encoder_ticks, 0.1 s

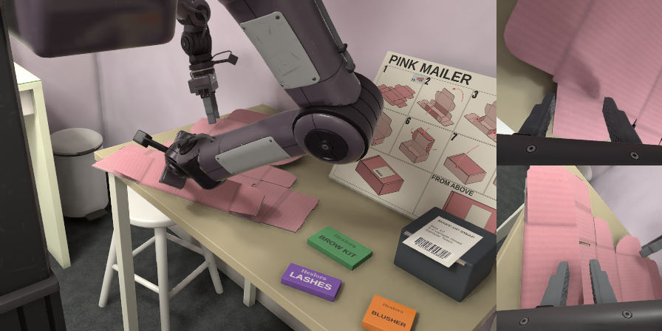R joints 37 17 -115 88 21 -18 -20, 285 182 54, 32 80 -52, 58 27 77, 24. L joints 54 48 -78 50 -59 11 46, 521 371 48, 7 -32 -94, -67 -71 20, 57. Torso joints 921. Base. Camera -184 -638 551, 57 68 -47, 78 -62 5
2464,2238,743,3045,2290,1841,1817,24,2657,2590,1163,2613,1372,2172,2566,57,921,0,0,2048

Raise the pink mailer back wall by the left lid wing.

2461,2233,743,3031,2285,1840,1819,25,2659,2613,1192,2632,1328,2207,2603,56,921,0,0,2048
